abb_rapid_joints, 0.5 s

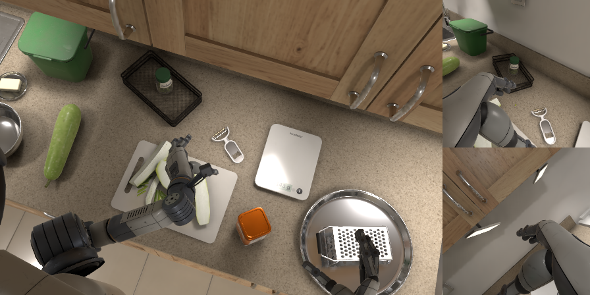R joints 29 26 -8 107 -98 53 -135, 498 -48 456, -1 99 -14, 99 3 13, 96, tips 15 -12 123, 21 106 124, 4 106 125, -13 107 122, -28 104 102. L joints -8 12 -7 127 141 94 -64, 392 317 209, 66 15 -74, 21 -98 0, 96, tips 15 12 123, 22 -106 124, 4 -106 125, -13 -107 122, -28 -104 102. Torso joints 818. Camera 231 -29 1281, 19 30 -93, 89 -46 4
T_ROB_R: MoveAbsJ [28.6,26.3,-7.8,107.0,-97.8,52.6,-135.0], vmax, fine, tool0;
T_ROB_R: g_MoveTo 96.0;
T_ROB_R: Set_thumb [14.9,-12.0,123.1];
T_ROB_R: Set_index [21.1,105.6,124.2];
T_ROB_R: Set_middle [3.9,106.3,125.3];
T_ROB_R: Set_ring [-12.5,106.7,121.6];
T_ROB_R: Set_little [-28.1,104.3,102.2];
T_ROB_L: MoveAbsJ [-8.4,12.1,-6.8,127.1,140.7,94.3,-63.8], vmax, fine, tool0;
T_ROB_L: g_MoveTo 96.0;
T_ROB_L: Set_thumb [14.7,11.8,122.7];
T_ROB_L: Set_index [21.6,-106.0,124.1];
T_ROB_L: Set_middle [4.2,-106.1,125.1];
T_ROB_L: Set_ring [-12.9,-107.3,121.7];
T_ROB_L: Set_little [-27.7,-104.3,102.2];
Set_torso [818.2];

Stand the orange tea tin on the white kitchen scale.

T_ROB_R: MoveAbsJ [28.6,26.4,-7.8,107.0,-97.8,52.6,-135.0], vmax, fine, tool0;
T_ROB_L: MoveAbsJ [-8.6,8.8,-28.0,122.9,131.7,94.3,-57.2], vmax, fine, tool0;
T_ROB_L: Set_thumb [14.8,12.1,122.5];
T_ROB_L: Set_index [21.5,-105.9,124.2];
T_ROB_L: Set_middle [4.3,-106.3,125.0];
T_ROB_L: Set_ring [-12.8,-106.7,121.8];
T_ROB_L: Set_little [-27.7,-104.0,102.5];
